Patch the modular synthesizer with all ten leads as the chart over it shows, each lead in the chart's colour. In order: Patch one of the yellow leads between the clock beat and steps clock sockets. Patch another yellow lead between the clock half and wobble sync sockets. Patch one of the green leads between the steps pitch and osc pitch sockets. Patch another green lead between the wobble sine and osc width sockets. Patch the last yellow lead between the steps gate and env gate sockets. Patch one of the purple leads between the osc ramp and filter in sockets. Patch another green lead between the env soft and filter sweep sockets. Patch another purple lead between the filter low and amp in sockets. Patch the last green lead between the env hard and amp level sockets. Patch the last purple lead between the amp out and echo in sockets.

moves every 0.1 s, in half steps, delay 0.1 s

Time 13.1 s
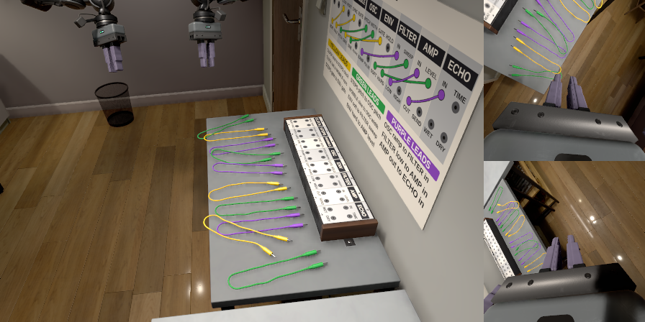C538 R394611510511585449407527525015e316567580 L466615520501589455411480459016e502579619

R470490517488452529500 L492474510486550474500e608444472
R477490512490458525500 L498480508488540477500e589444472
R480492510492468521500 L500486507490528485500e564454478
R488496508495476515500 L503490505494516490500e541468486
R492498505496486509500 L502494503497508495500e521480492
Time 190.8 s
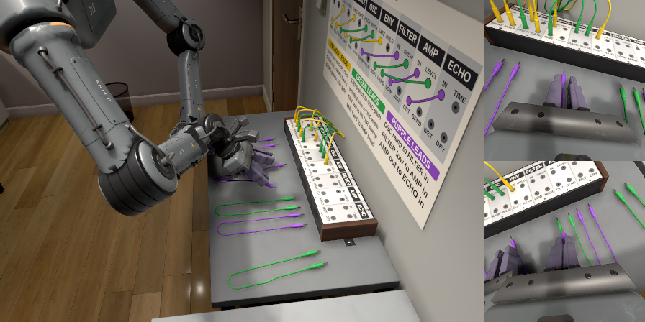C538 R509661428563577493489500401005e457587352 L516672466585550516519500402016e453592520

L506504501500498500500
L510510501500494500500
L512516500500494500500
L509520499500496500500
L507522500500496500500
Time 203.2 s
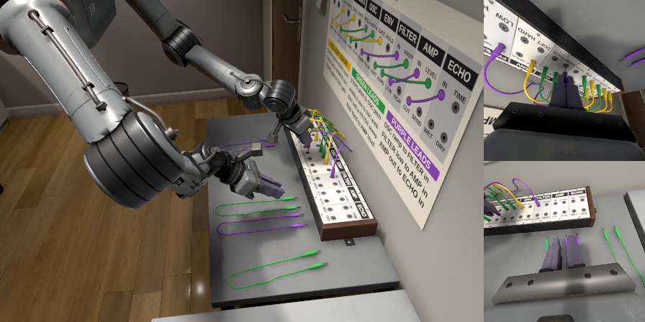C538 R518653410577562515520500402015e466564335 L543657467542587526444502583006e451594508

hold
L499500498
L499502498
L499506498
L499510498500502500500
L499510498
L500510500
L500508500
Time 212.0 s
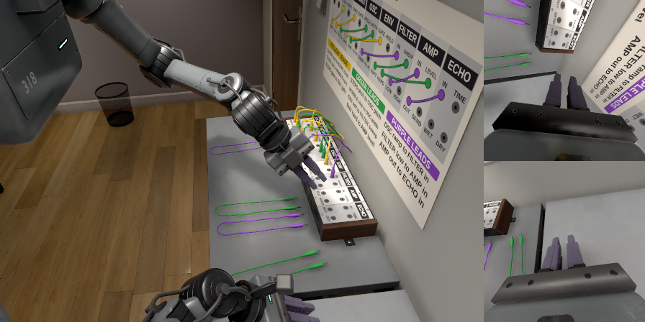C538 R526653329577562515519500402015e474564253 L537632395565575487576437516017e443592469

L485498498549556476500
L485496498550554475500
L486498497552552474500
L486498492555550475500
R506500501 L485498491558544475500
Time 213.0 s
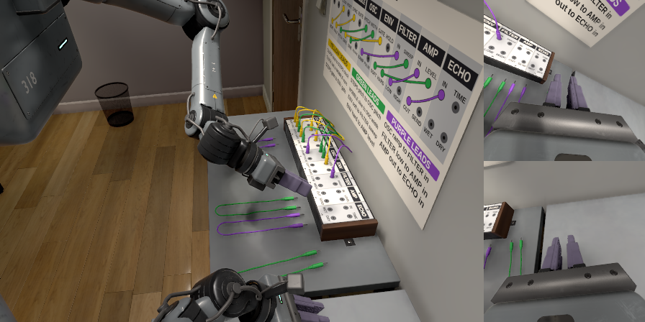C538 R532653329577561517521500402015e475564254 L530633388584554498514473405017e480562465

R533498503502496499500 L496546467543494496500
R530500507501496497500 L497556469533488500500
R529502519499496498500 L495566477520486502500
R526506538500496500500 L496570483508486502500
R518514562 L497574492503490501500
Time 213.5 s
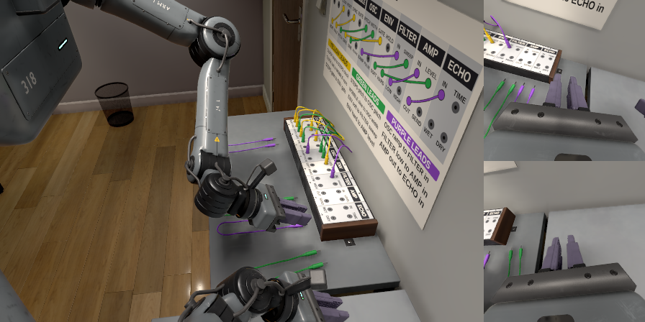C538 R540653332578560519524500403015e477563256 L530647382585550519522499402017e482570445

R506524569502498499500 L498574497500494500500
R499532550 L498570501
R498536520 L497562499
R500530504 L498552497
R498524501 L500540500
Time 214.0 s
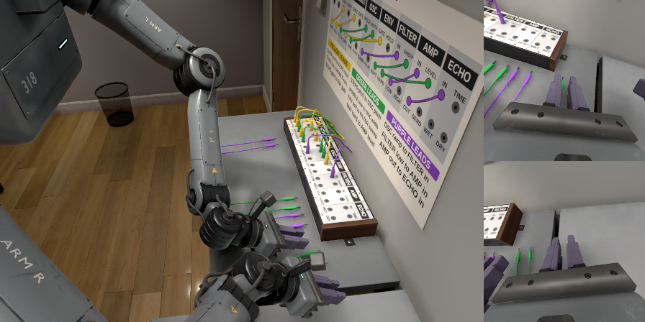C538 R541662345578559521526500403015e480572268 L529667381584550523526500404017e471584435

R500516500e505504511 L500526500
L500516500
R502500499
L500502500
hold
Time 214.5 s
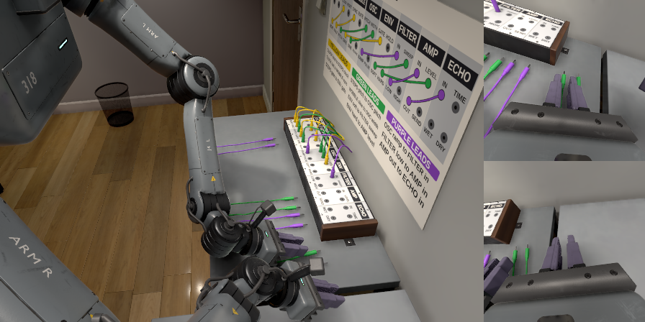C538 R541664345578559521526500403015e481572269 L529671381584550522526500403017e469586433

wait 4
R499500503
hold
hold
hold
L503502501
L506504501
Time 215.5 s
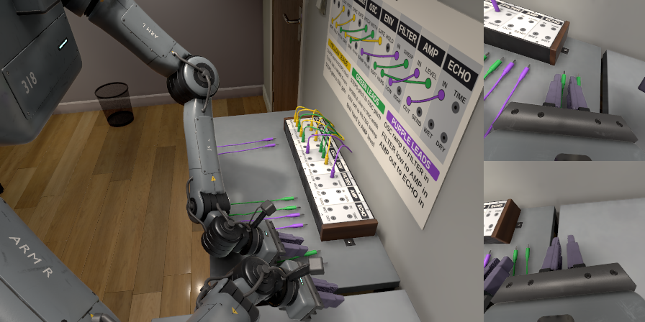C538 R541664345578559521526500403015e481572269 L529671381584550522526499403017e469586433

L509510499500498500500
L512518500500496500500
L507522500
L504522500501498502500
L503518501
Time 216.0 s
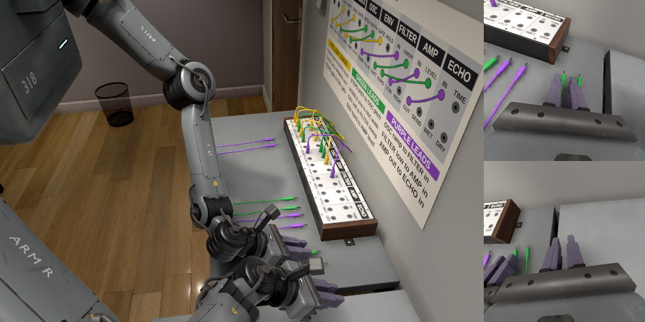C538 R541664345578560521526500403015e481572269 L532676381583550524528500404017e466589429

L500512500500500500500
hold
hold
L500500500500500500484
hold
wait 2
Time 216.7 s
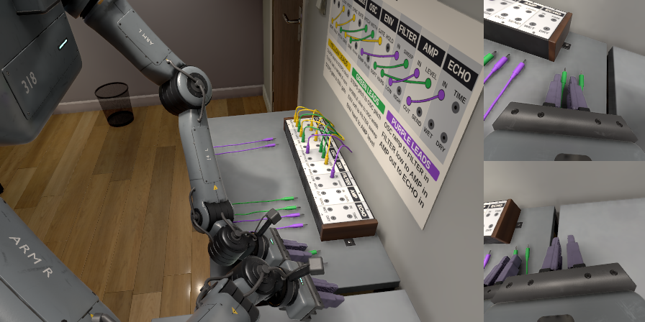C538 R541664345578559521526500403015e481572269 L532678381583550525528500404017e465590428

hold
hold
hold
hold
L500492500
L499480503
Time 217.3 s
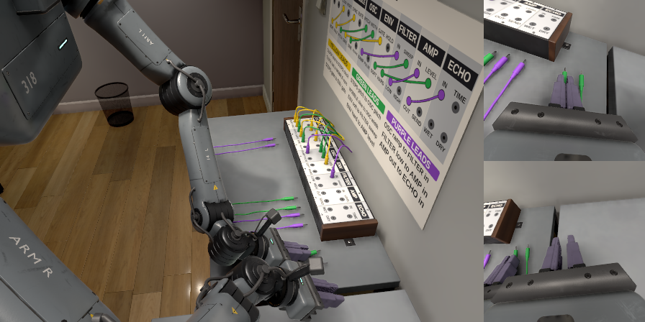C538 R541664345578559521526500403015e481572269 L532678381583550524528500404006e465590428

L498460508499500503500
L493446519497500507500
L484442541497500514500
L473446562494502520500
L469460574493502523500
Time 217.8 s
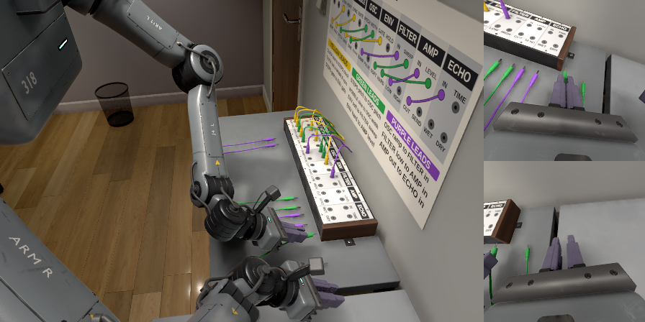C538 R541664345578559521526500403015e481572269 L528664389577560522528500404006e471582449

L467478578493500526500
R497500507499502498500 L468492573493500526500e423512603
R492500517499506498500 L469500567493502523500e415518583
R485500540501512497500 L479504549495502515500
R479500561500518493500 L488502526497500507500
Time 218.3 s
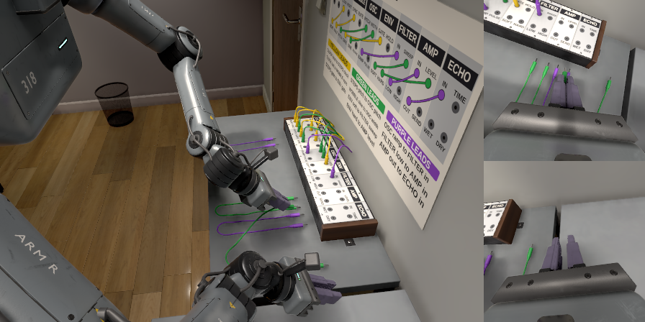C538 R540664348579559518522500403015e481573271 L520661407563575518527500404006e456583472

R475502573501522490500 L496500509499500503500
R473508577502524492500 L498502504
R472518575500522493500
R475524568500520493500
R482526547498514494500
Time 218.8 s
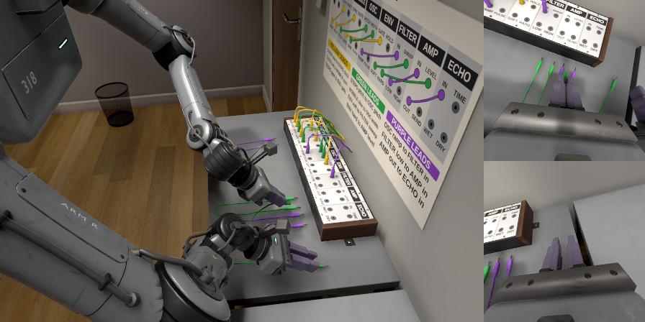C538 R533666368585553502502500400015e480585296 L519661409562577517527500404006e452583476

R489526524500508496500
R497520507
R498512501
R500506500
hold
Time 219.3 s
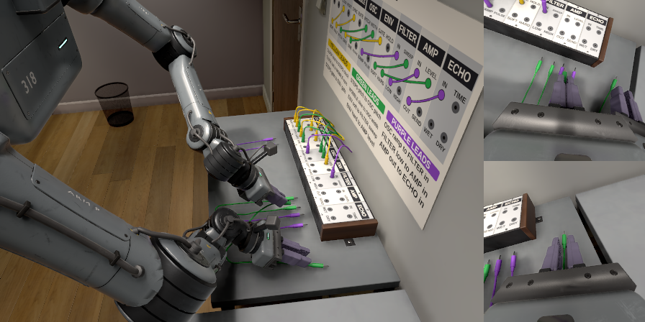C538 R531672373586550497497500400015e475591309 L519661409562577517527500404006e452583476

hold
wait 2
R503500501500504500500
R507502503500506500500
R510508505500508500500
R513514501500510500500
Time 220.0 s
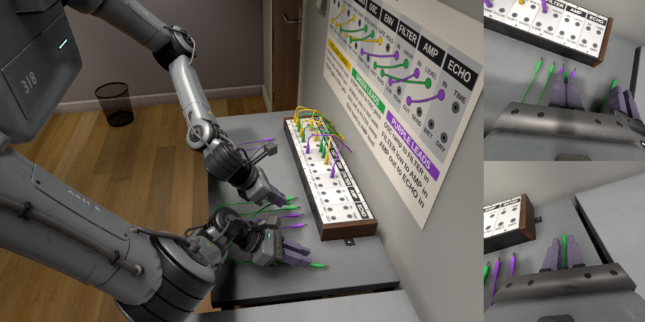C538 R531672373586550495495500400015e474591310 L519661409562577517527500404006e452583476

R513520501500510500500
R508522502
R504518502500502500500
R500512500
R500506500
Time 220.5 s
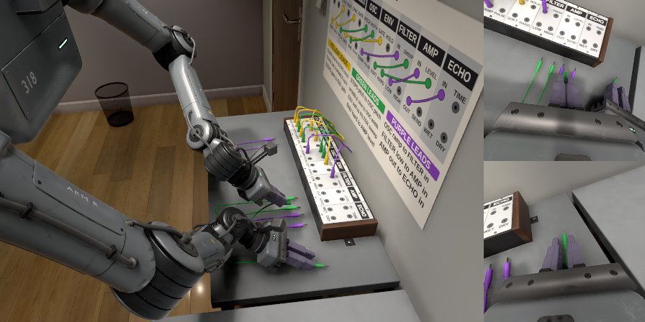C538 R534677374586550490488500401015e470594316 L519661409562577517527500404006e452583476

hold
hold
R500500500500502500484
hold
hold
hold
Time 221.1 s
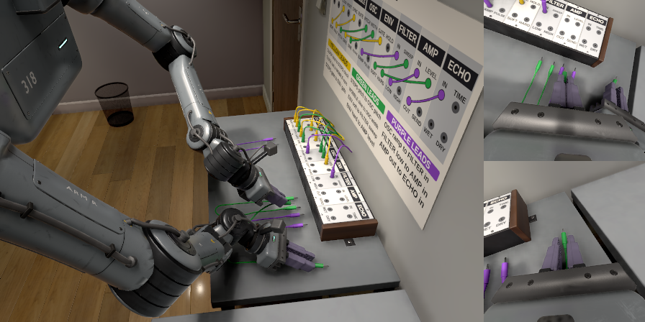C538 R534678374586550489487500401015e469594317 L519661409562577517527500404006e452583476

hold
hold
hold
hold
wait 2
R500494500499498503500 L500496500
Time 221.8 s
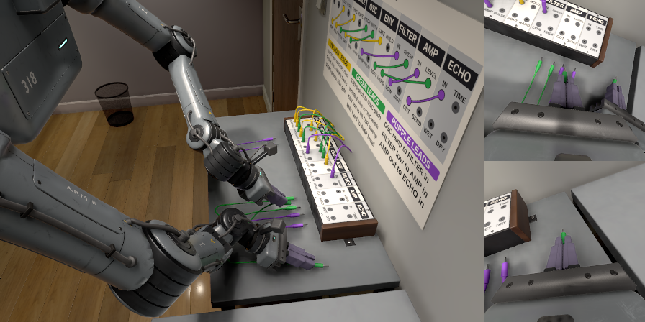C538 R534678374586550489487500401005e469594317 L519661409562577517527500404006e452583476

R500482500 L500490500500502500500
R503458498500492504500 L503478501499508498500
R501438497500484507500 L502468503501514497500
R502424496500476512500 L502462503501522494500
R501418497501470516500 L502458503500526493500
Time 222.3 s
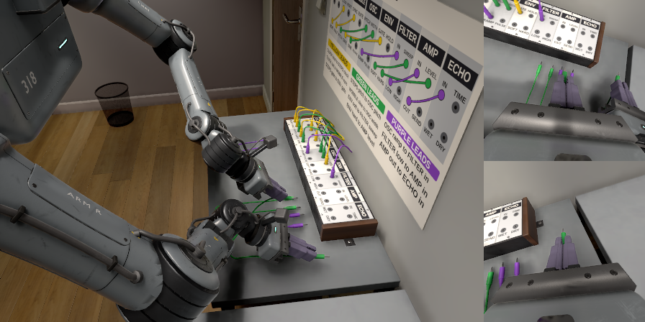C538 R534665373583556499499499400005e479587302 L519654410565575510516500401006e452579481

R499414498500466519500 L500456504500530493500
R497418499497466518500 L499458503500530493500
R499432498498468515500 L499466503500528493500
R499450498497470514500 L500474504501524494500
R498474497498480511500 L499486503500518496500
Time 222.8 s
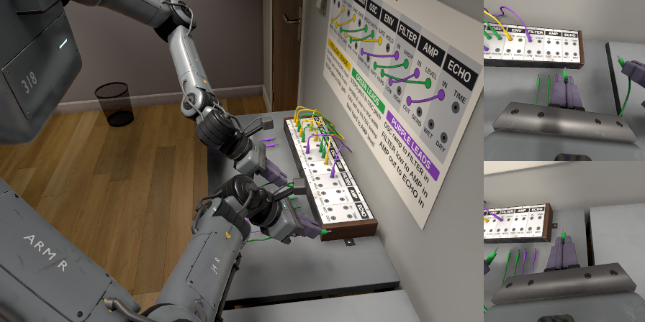C538 R534646373571567519527500404005e479581280 L519645411570571494492500400006e452570490

R498492497499490506500 L501494502499510498500
R499500498 L501500502
hold
hold
hold
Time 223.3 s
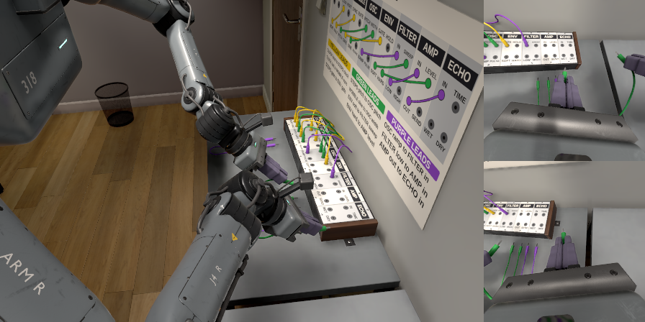C538 R533644372567570524534500406005e476580274 L520643411570570489485500401006e451567493

B500501500
B500508500
B500519500
B500532500
B499544500
B499552500
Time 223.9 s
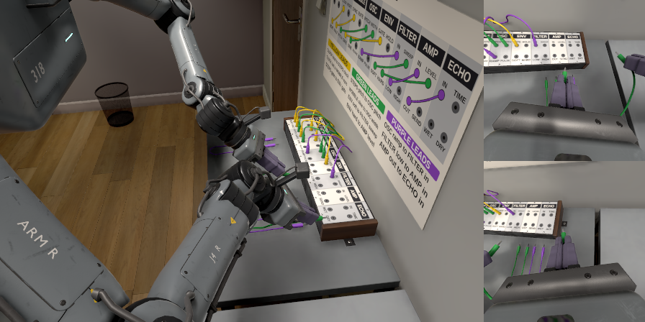C538 R532644382567570524534500406005e475580282 L519643421570570489486500401006e450567500

B500558501
B500561501
B499560500
B499555500
B500548500
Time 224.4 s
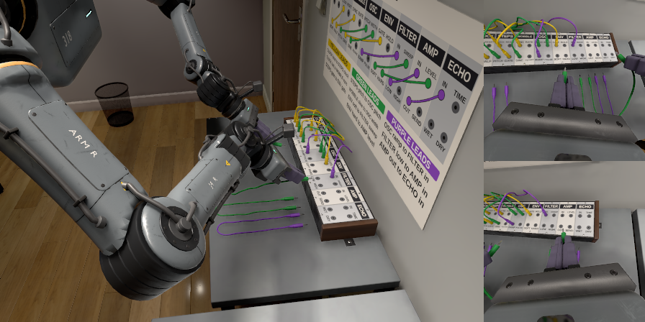C538 R529644416567570524534500406005e472581314 L515643454570570490486500401006e447567532

B500539500
B500527500
B500514500
R501500494500498500500
hold
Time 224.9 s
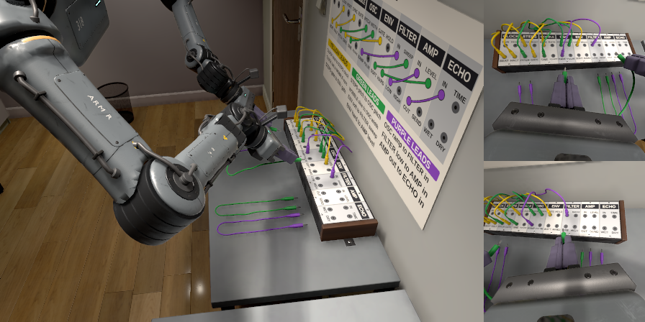C538 R527644432567570524534500406005e471581333 L514643470570570489486500401006e445567551

hold
hold
hold
hold
hold
R500496500 L499496503
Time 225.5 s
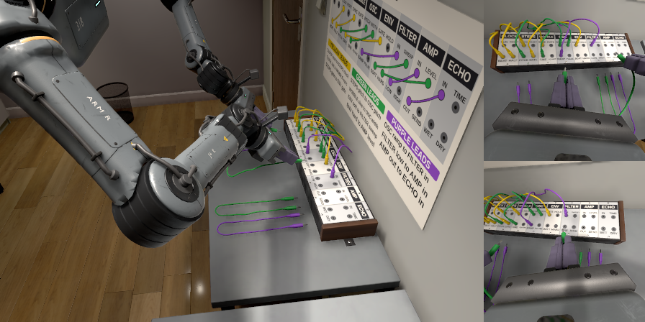C538 R528644431567570524534500406005e470580333 L514643469570570489486500401006e445567551

R500492500 L500490507
R501486497503500501500 L499478513500496500500
R502482496507502503500 L500468519499492503500
R504480491512504507500 L502462525496484505500
R507480488515504509500 L503462531489476505500
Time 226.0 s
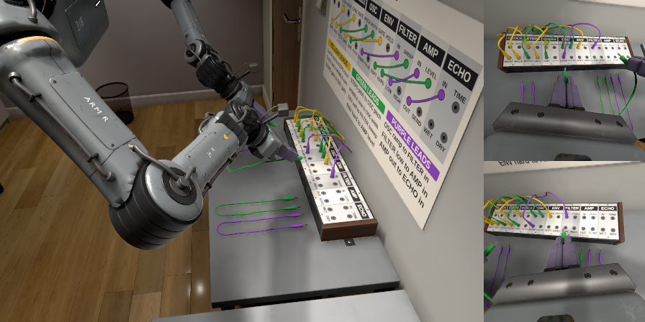C538 R528640430566570526534504406005e468581330 L514638473570571492490499400006e442564554

R511486484523508514500 L505466535482468505500
R511492481530514517500 L508470535477458505500
R514498477533522522500 L514478536469450503500
R518500477533528526500 L521490537463444502500
R521502477534534528500 L527498539460444500500
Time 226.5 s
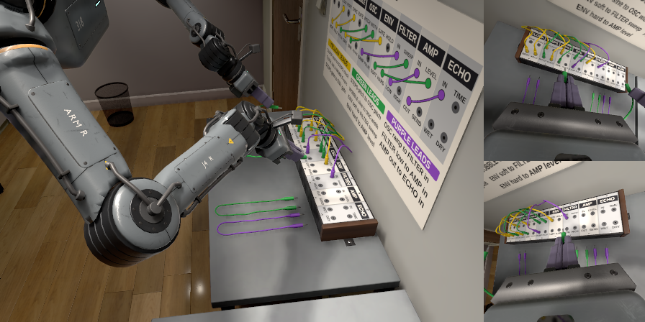C538 R531637426560572535520529406005e462582325 L516630481568573501523480405006e437565557

R525502479533540529500 L530500536457444496500
R525502484531544530500 L533500536457446496500
R525500491530548528500 L537500536457450496500
R525500494530550528500 L538500533456452495500
R523502499530550528500 L536500527456452495500
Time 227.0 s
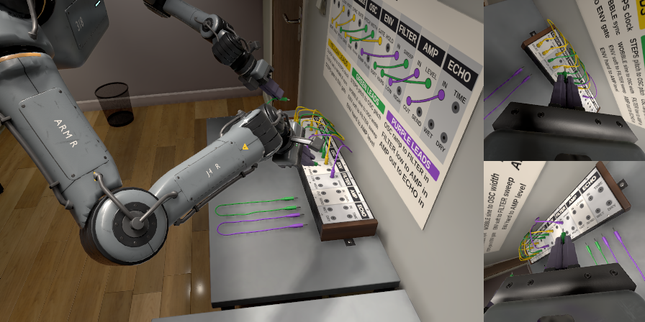C538 R537638421553576537474556422005e458588328 L525630492567574507564447444006e431572555

R524502501529550527500 L539500520456452495500
R524500501529550527500 L540500515457454496500e502526477
R524500501527552528500 L540498510457454496500
R525500503527554528500 L540498508457454496500
R523502502528558525500 L539500506457452496500
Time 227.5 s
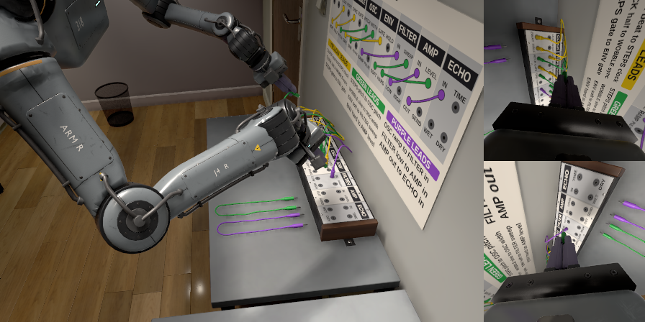C538 R544638421549580534428559464005e456594341 L535630497567574507574433503005e429579549

R523502502528564525500 L540500503458452494500
R525500503527572523500 L540500503458454494500
R526500507527578521500 L541500505456454495500
R523500509529588519500 L539500506457452496500
R521500510530596517500 L538500504457452496500
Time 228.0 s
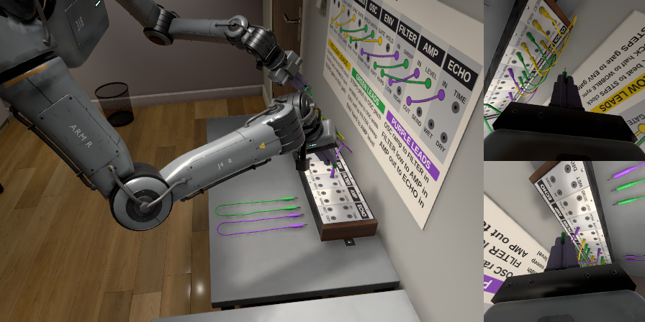C538 R551639422549584524414541532005e454599357 L547630498567574506556443560005e431589536

R521500515529600512500 L538498504457454496500
R519500519530604510500 L535500504458454498500
R514500522528602506500 L530500502461454501500
R508502521524594501500 L524500501463456505500
R506510520519582500500 L518502503468462509500
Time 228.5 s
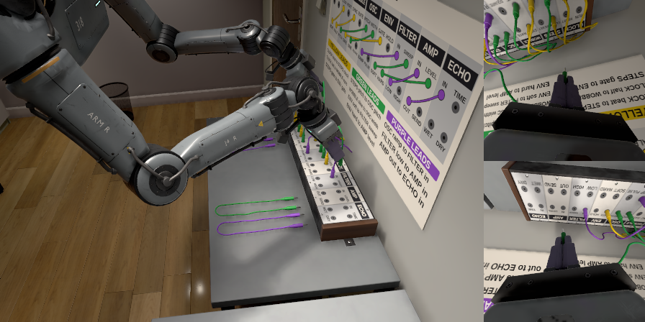C538 R556639427550587498487510599005e461596371 L557630499564576507515479597005e436598517

R505520518516568499500 L513504501474468514500
R504528517511552498500 L507502503482476516500
R500534512503536498500 L503502501488484515500
R498540508502522499500 L500502500494490513500
R496542505502512499500 L499502498498496511500
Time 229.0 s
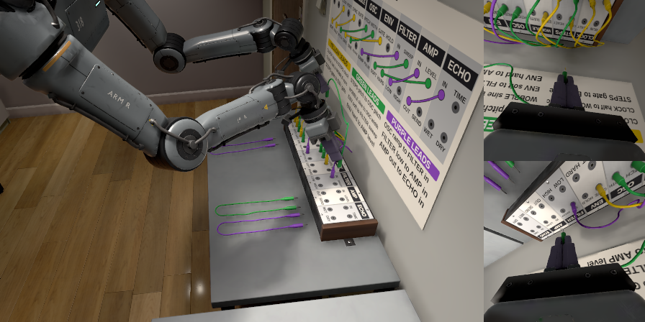C538 R557645431545587482537500593005e466591381 L560631500554584505493498600005e442598506

R497540502500506500500 L499500498498498508500
R498536501
R501528502
R500520500
R500510500
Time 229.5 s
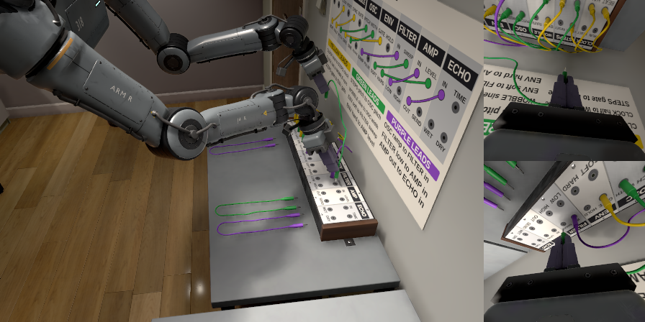C538 R557656432544587479543500590005e466590387 L559631500548587505490500600005e445597503

R500504500
hold
hold
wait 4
R501500497
hold
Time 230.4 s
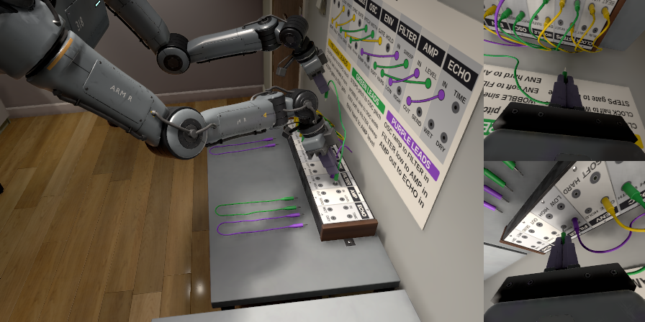C538 R557657431544587479543500590005e466590387 L559631500548587505490499600005e445597503

hold
hold
R499500503
R500502504
R500504504
R500508504501498502500
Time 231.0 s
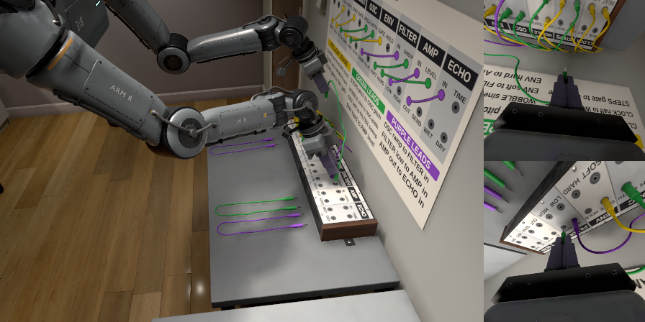C538 R557657432544587479543500590005e466590388 L559631500548587505490499600005e445597503

R499510503
R498508501
R500506500
R500506500
hold
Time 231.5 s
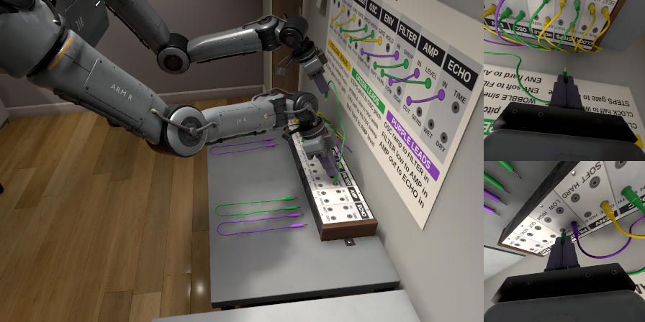C538 R557659432544587480542500591005e465590389 L560631500548587505490499600005e445597503

hold
R499508498
R499512498
R495518496
R492522495
R487528491
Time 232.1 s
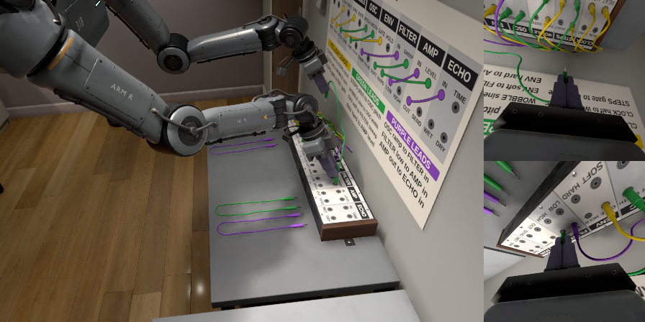C538 R557660432545587480542499591005e465589389 L560631500548587505490499600005e445597503

R485534488
R483536485
R483534485
hold
hold
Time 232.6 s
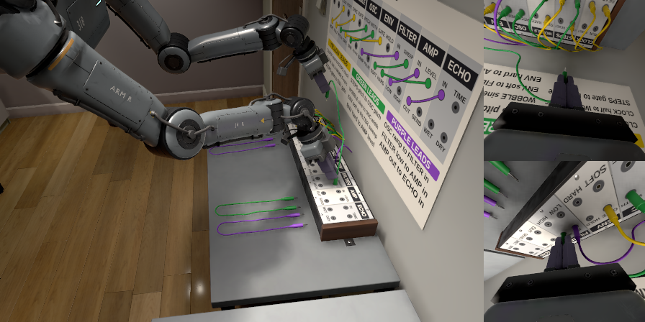C538 R556662432547586481541497591005e464591388 L560631500549587505490499600005e445597503

R486526490
R491516494
R496506498
R500500500
R501498502
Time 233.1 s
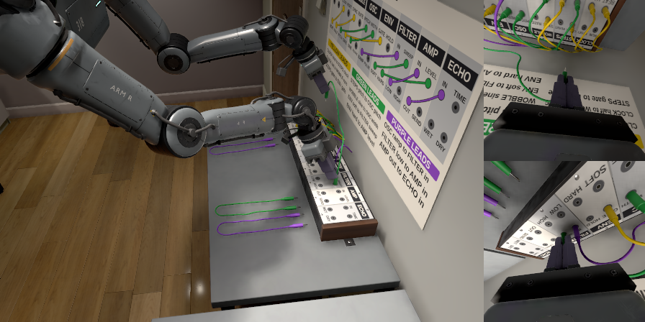C538 R556662432545587480542499591005e465590389 L560631500548587505490499600005e445597503

hold
hold
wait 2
R501500502500500500511
R501502502
hold
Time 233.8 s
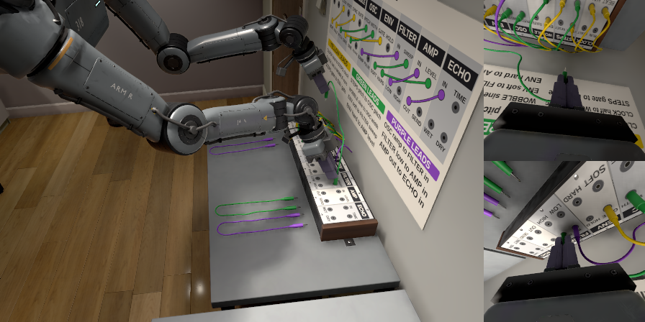C538 R556662432544588480542500591005e465589390 L559631499548587505490499600005e445597503

hold
R498498501
R494490502
R486476504
R479460508
